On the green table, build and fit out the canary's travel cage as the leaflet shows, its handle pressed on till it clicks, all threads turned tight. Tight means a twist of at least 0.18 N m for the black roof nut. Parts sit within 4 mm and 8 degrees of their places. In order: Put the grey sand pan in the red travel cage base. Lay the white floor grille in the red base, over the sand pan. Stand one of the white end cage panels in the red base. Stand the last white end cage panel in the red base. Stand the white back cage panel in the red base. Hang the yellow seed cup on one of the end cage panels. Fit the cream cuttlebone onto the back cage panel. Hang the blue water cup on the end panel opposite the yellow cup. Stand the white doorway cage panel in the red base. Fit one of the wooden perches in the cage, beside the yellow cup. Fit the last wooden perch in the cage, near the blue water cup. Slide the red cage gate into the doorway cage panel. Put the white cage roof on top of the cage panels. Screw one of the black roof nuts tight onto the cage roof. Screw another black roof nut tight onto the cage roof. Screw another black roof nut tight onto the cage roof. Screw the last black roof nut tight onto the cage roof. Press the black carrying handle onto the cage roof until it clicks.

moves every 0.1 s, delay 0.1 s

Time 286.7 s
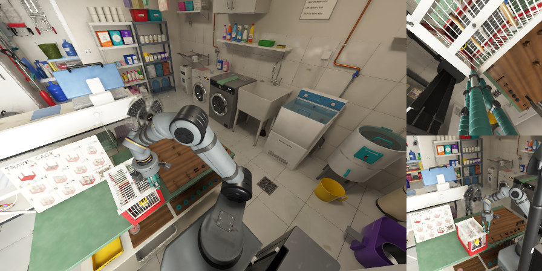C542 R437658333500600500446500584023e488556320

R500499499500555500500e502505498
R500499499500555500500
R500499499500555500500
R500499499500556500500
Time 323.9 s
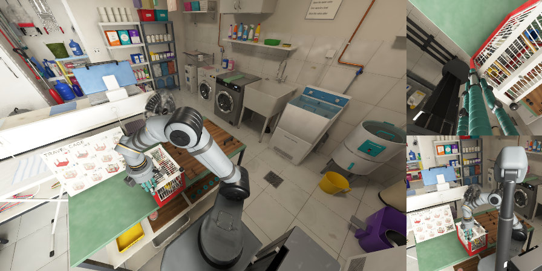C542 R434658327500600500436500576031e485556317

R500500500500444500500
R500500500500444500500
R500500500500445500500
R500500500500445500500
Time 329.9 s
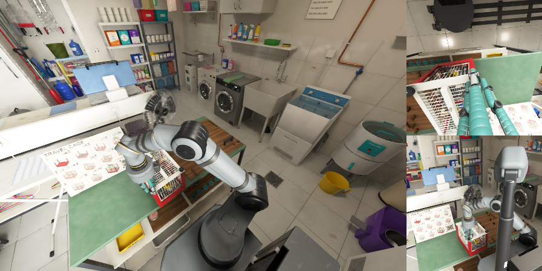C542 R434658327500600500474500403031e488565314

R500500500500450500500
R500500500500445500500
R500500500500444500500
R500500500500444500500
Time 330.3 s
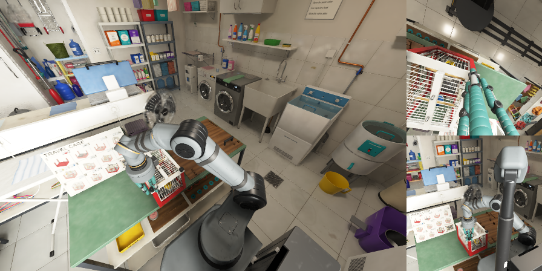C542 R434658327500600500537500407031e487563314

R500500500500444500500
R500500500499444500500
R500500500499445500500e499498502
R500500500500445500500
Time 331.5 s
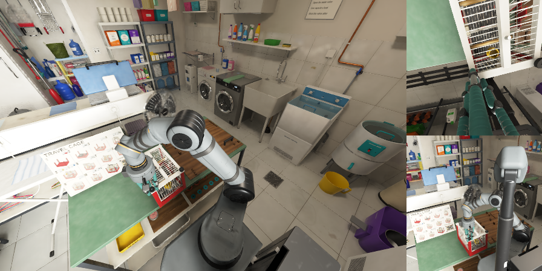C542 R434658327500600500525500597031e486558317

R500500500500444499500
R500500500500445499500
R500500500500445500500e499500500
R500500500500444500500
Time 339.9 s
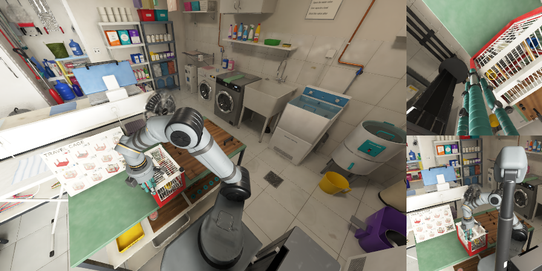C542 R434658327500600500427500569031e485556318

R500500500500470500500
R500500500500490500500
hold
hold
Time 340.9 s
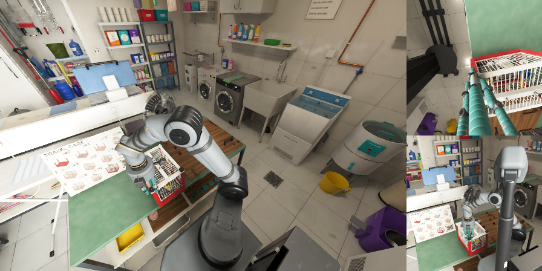C542 R434658327500600500405500530031e484555318

hold
R500500500500500500469
hold
hold
hold
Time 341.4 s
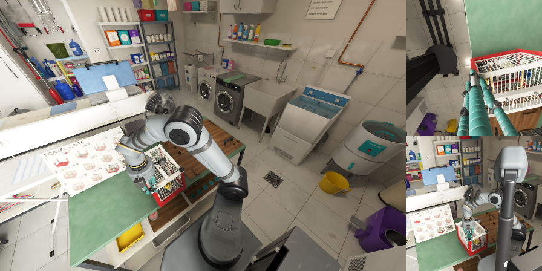C542 R434658327500600500405500530025e484555318

hold
hold
hold
hold
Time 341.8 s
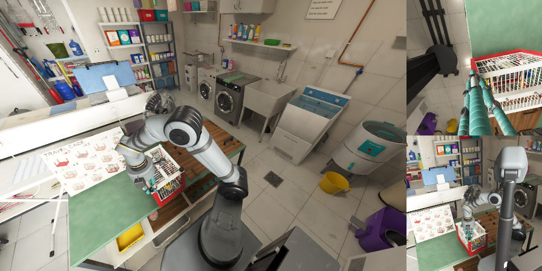C542 R434658327500600500405500530023e484555318

R500500500500511500500
R500500500500532500500
R500500500500547500500
R500500501500551500500e502505499
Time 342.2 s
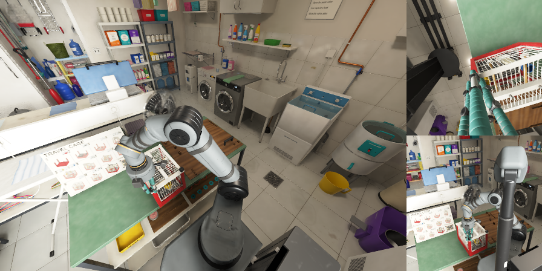C542 R434658327500600500413500550023e484555318

R500500501500552500500
R500500501500552500500
R500500501500552499500
R500500500500552499500
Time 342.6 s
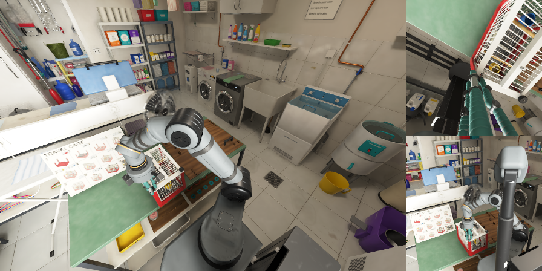C542 R433658327500600500473500596023e485557318

R500500500500552500500
R501500500500552500500e502505498
R501500500500552500500
R501500500500551500500
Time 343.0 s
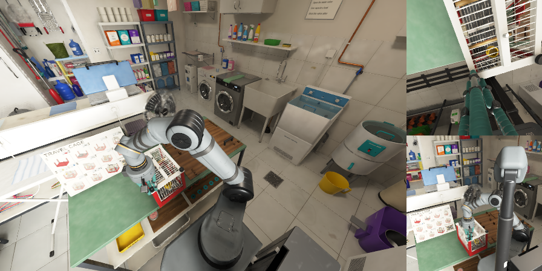C542 R434658327500600500549500587023e486558317

R501500500500551499500
R501499500500552500500
R501499500500552500500e502505498
R501499500500552500500
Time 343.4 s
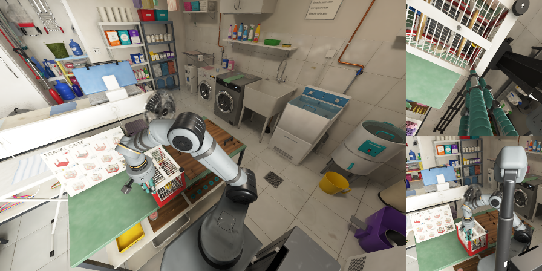C542 R434659327500600500596500528023e486559316

R501499500500552500500
R500499500500553500500
R500499500500553500500
R500499500500554500500e502507497
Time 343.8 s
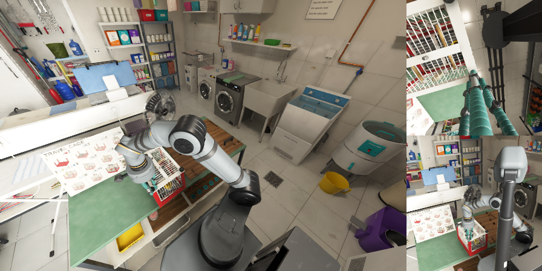C542 R434658327500600500589500454023e487561316

R500499500500554500500
R500499499500555500500
R500499500500555500500
R499499500500555500500
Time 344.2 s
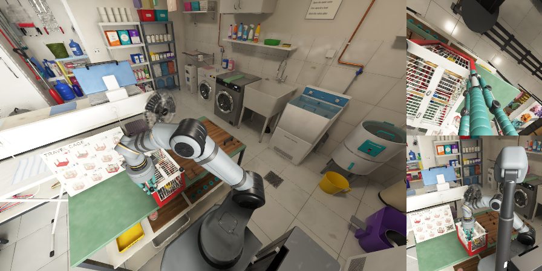C542 R434658327500600500532500405024e487564315

R500499501500544500500
R500499501500524500500
R501499500500509500500
hold
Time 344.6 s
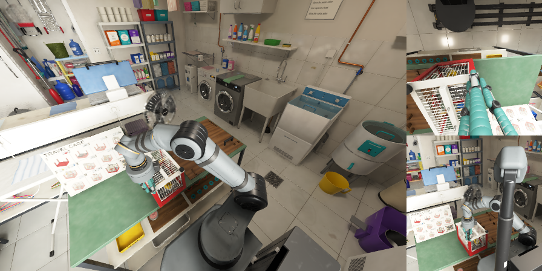C542 R433658327500600500476500403023e488565314

hold
R501499500500501500513
hold
hold
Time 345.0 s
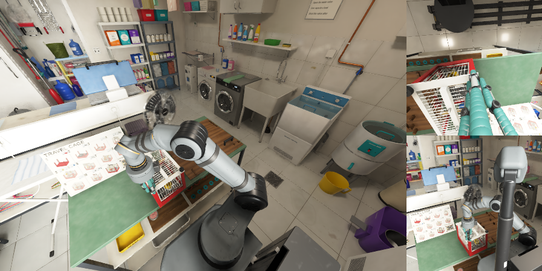C542 R434658327500600500474500403023e488565314

R501500500
hold
hold
hold
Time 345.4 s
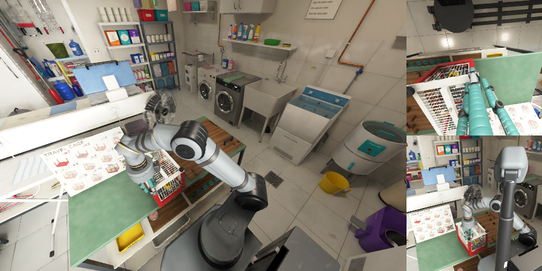C542 R434658327500600500474500404036e488565314

hold
R500491501
R502483502500499500500
R507478506500495500500
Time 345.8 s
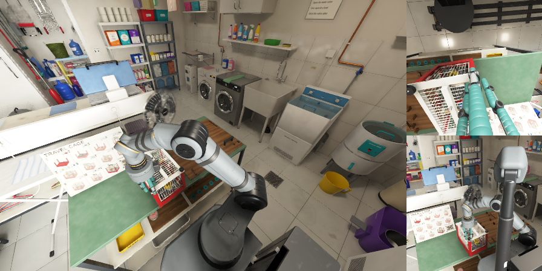C542 R434656327500600500474500403036e488564314

R514479513500490500500
R524487524500481500500e520492506
R534495533500474499500
R539499537500470499500
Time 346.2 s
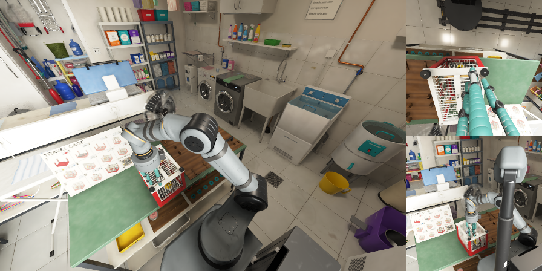C542 R442649335500600500495500400036e494559316

R540500539500469500500
R540500539500469500500
R541500539500469500500
R540501539500469499500
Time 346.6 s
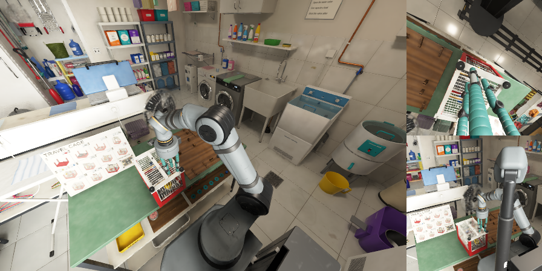C542 R459648351499600500540500408036e505556321

R540503539501469499500
R538508538501469500500
R538515536500470500500
R537522535500472499500
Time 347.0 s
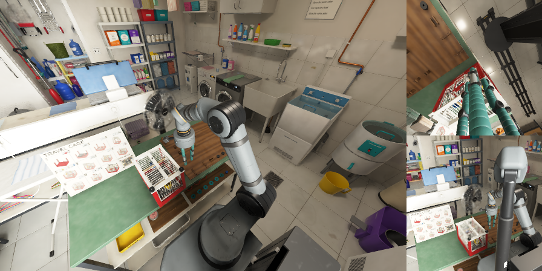C542 R476651368499600499577500436036e513555327

R536525535501472499500e511515521
R535526535501472500500e512516521
R536526534501472500500e512516523
R535526534501472500500e512517524
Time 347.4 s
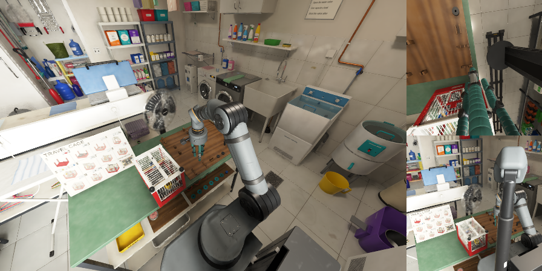C542 R492662383500600499596500473036e518561337

R534526535501473500500e513521525
R535526535501473500500e514522526
R536526535501472500500
R535526535501472500500
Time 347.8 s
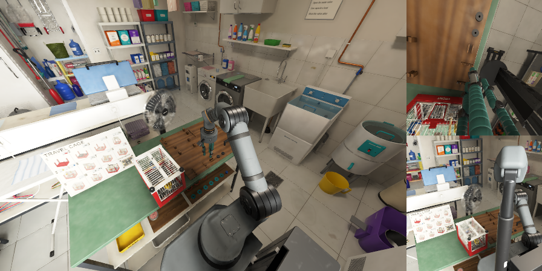C542 R508674398500600499599500514036e524570349

R535526535501472500500
R535526535501472500500
R535525535501473500500
R533524534502474500500
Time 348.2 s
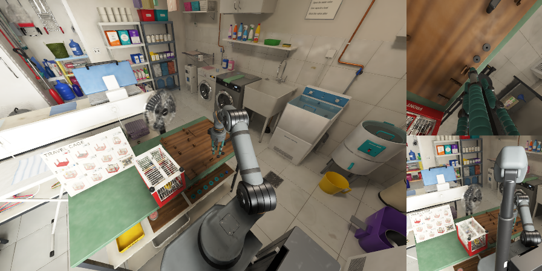C542 R523685413500600499585501553036e530581361

R530523531502476500500
R523517524501481500500
R515511516501487499500
R508506510502493499500
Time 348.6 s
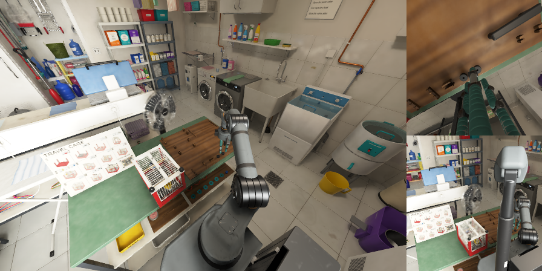C542 R535694424499600499564502577036e536593372

R503503505501497500500
R501500502501498500500
R500500501
hold
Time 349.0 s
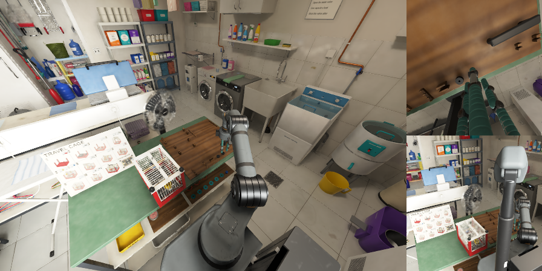C542 R537695426500600500559500580036e537596373

hold
R499508501
R500517501
R500522501e501518502
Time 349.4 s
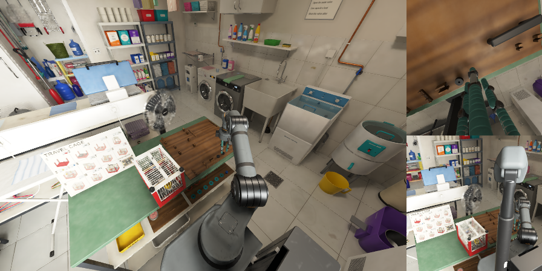C542 R537697427500600500559500580036e537596374

R500521500
R500515500
R501508500
hold
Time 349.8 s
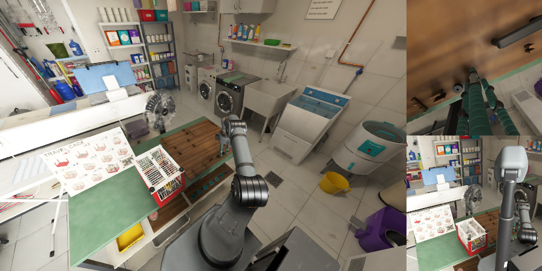C542 R537705427500600500559500580036e537603375

R500500500
hold
hold
R500500500500500500464
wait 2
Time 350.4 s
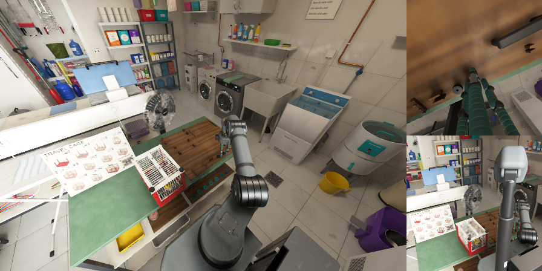C542 R537706427500600500559500580035e537603375

hold
hold
hold
hold
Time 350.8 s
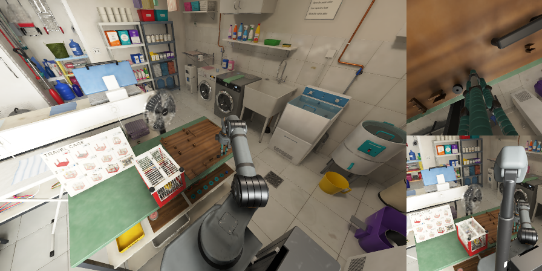C542 R537706427500600500559500580024e537603375

hold
hold
hold
R499492500
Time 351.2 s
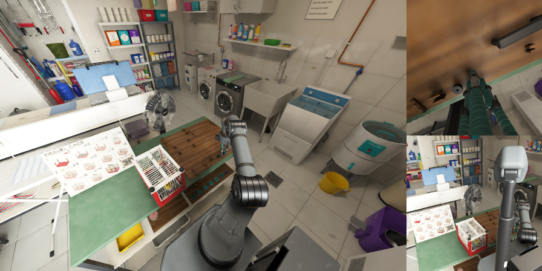C542 R537706427500600500559500580023e537603375

R497483500500499500500
R489475498500495500500
R479471494499490500500
R466472492499484499500
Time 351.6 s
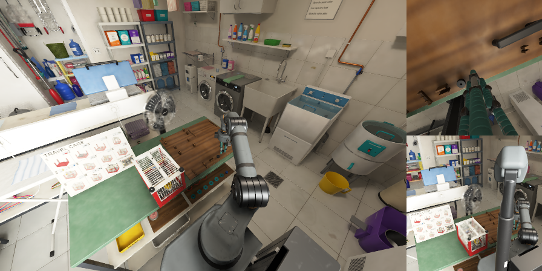C542 R533697426499600501555500583023e536598373

R456475491499480499500
R451477491499478500500
R452477490499478500500
R453477490500478500500e474488491
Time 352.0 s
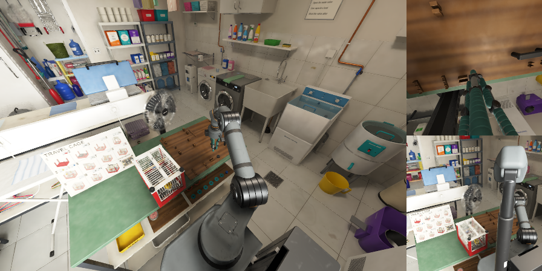C542 R515686422500600500528500596023e526588370

R453477490500478500500e474489491
R453477490499478501500
R452478490499478501500
R452478491500478500500
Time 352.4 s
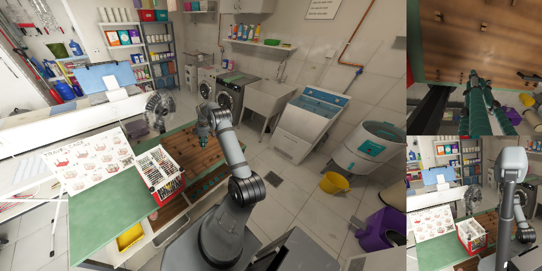C542 R494676418500600500495500600023e514582366

R452477490500478500500
R453477490500478500500
R453478490499478500500
R453478491499478500500
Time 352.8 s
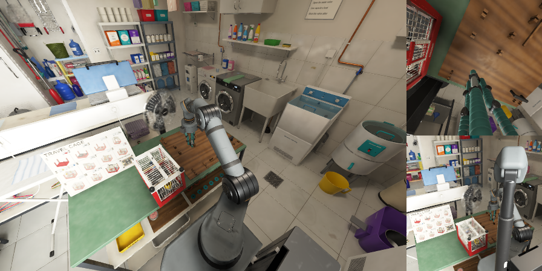C542 R474666414500600500462500592023e502577363

R453478491500478500500
R452477491500478500500
R452477490500478500500
R452478490500478500500
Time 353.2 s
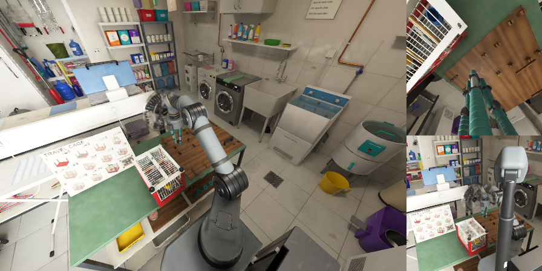C542 R453656410500600500433500575023e488575362

R453479491500478500500
R455482491500479500500
R458486491501481500500
R468490494501486500500
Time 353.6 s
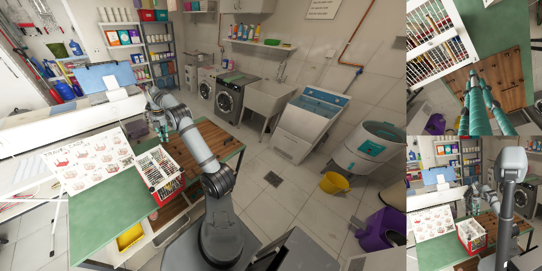C542 R433647405500600499413500549023e472576360

R479493496500490500500
R489497498500494500500
R495499500
R498499500
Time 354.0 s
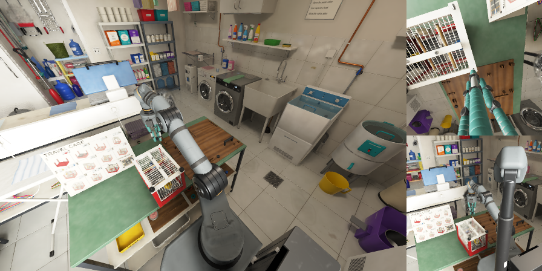C542 R425645404500600500407500537023e463578359

hold
hold
hold
hold
R500508500e502506502
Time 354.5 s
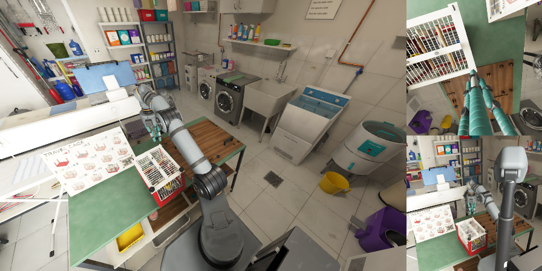C542 R424645404500600500407500538023e462578359

R500515500
R500518501500499500500
R500516501
R500512499
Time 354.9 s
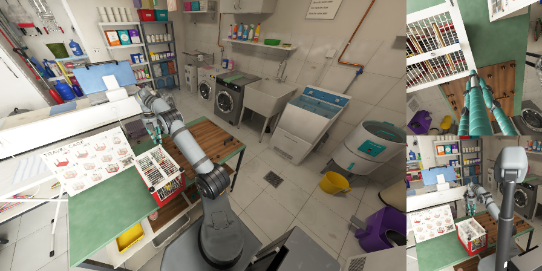C542 R424651404500600500407500537023e463580360

R500506499
R500502500
hold
hold
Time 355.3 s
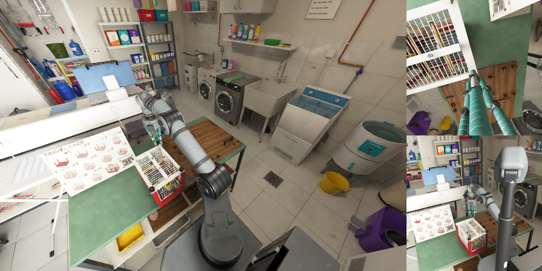C542 R424653404500600500407500537023e463581360

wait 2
R500503500
R500506501
R500507501
R500505500
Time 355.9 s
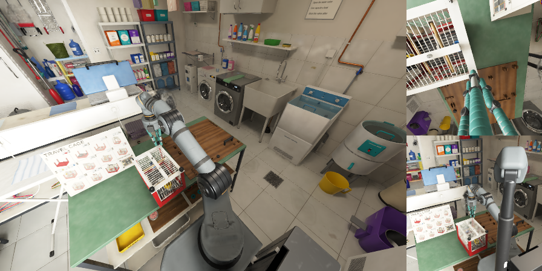C542 R424654404500600500407500537023e463582360

hold
hold
R500500500
hold
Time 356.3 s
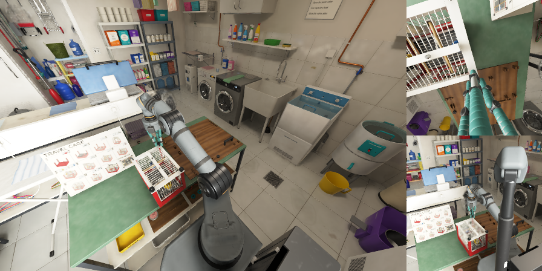C542 R424656404500600500407500537023e464582360

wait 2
R500503500
R500505500
R500505501
R500504501
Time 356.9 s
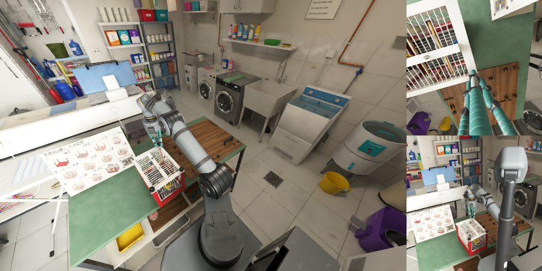C542 R424657404500600500407500537023e464583360

R500502500
hold
hold
R500501500500523500500
R500501500500547500500e501505501
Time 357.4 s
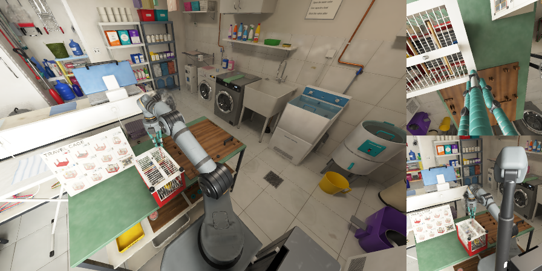C542 R424658404500600500407500537023e464583360

R500501500500556500500
R500501500500556500500
R500501500500556500500
R500501500500555500500e502507501
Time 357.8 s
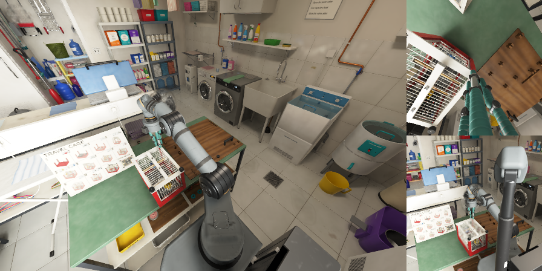C542 R424658404500600500458500591023e464584361

R500501500500555500500
R500501500500556500500
R500501500500556500500
R500501499500556500500e501507501
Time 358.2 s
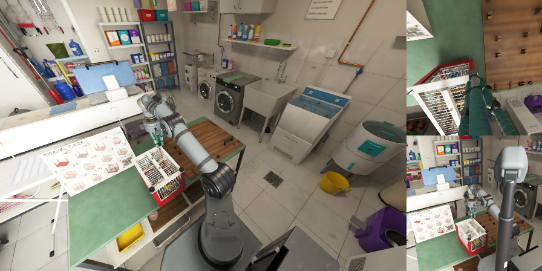C542 R424658404500600500539500592023e464587361

R500501499500555500500
R500501499500555500500
R499501500500556500500e499511502
R499501500500556500500
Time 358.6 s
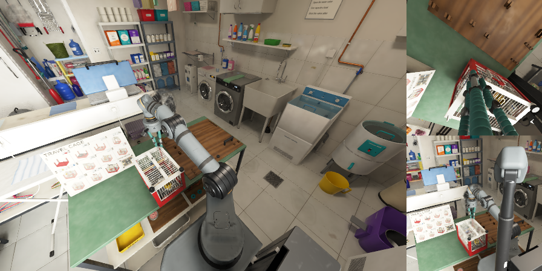C542 R424658404500600500595500533023e465589361

R499501500500555500500
R499501500500556500500
R499501500500556500500e499513502
R499501500500556500500
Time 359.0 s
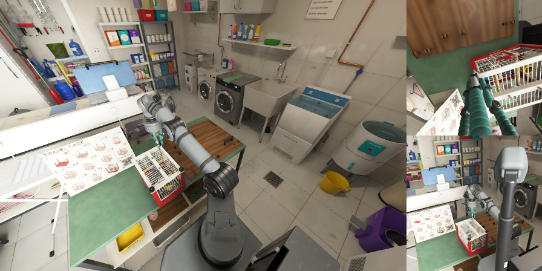C542 R424658404500600500587500451023e465593362

R499501500500555500500
R499501500500555500500e500505500
R499501500500556500500
R499501500500556500500e499501500
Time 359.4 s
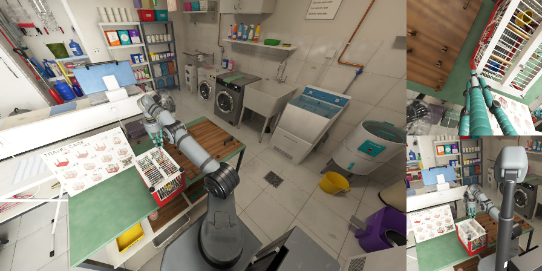C542 R424658404500600500522500403023e464598363

R499501500500555500500e499497500
R499501501500556500500
R499500501500556500500e501501499
R500500501500552500500
